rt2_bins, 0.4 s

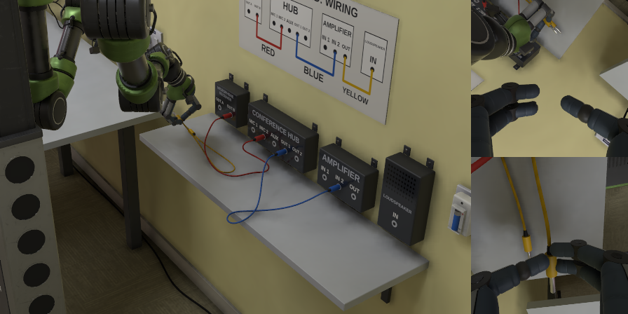R 494 262 56, 1 5 -100, -100 9 0, 3, tips 0 -9 125, 12 9 129, -12 13 131. L 412 393 256, 72 -22 -66, -23 82 -53, 24, tips 0 22 129, 12 -20 131, -12 -20 131. Base. Camera -494 -1432 1070, 50 71 -50, 82 -57 1

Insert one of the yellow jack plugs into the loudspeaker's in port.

0 127 129 148 150 114 127 255 128 128 128 128 128 128 128 128 128 128 128 128 128 128 128 206 128 128 128 128 128 128 128 128 128 128 128 128
